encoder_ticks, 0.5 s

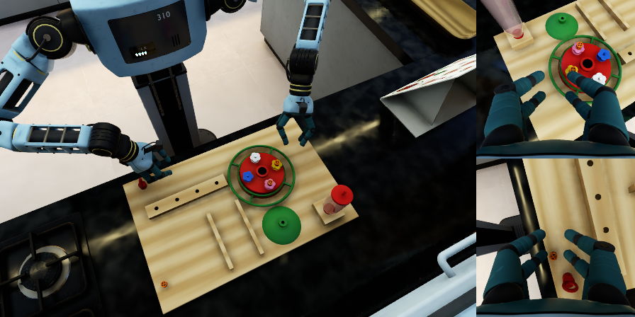R joints 41 64 -60 133 -110 66 -105, 360 -115 61, 11 43 -90, 97 -23 1, 27, tips 19 -22 131, 19 21 131, -19 21 131, -19 -21 131. L joints 11 90 -24 130 -110 41 -73, 467 272 126, 56 -31 -77, -49 -87 0, 32, tips 19 24 131, 19 -24 131, -19 -24 131, -19 24 131. Torso joints 794. Base. Camera 805 -78 880, -41 20 -89, 42 91 1
2509,2773,1362,3559,802,2799,858,27,19,-22,131,19,21,131,-19,21,131,-19,-21,131,2170,3078,1770,3524,795,2509,1223,32,19,24,131,19,-24,131,-19,-24,131,-19,24,131,794,0,0,2048

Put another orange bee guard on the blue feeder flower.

2494,2797,1356,3563,818,2784,811,28,19,-22,131,19,22,131,-19,22,131,-19,-21,130,2159,3188,1742,3542,853,2413,1218,32,19,24,131,19,-24,132,-19,-24,132,-19,24,131,794,0,0,2048
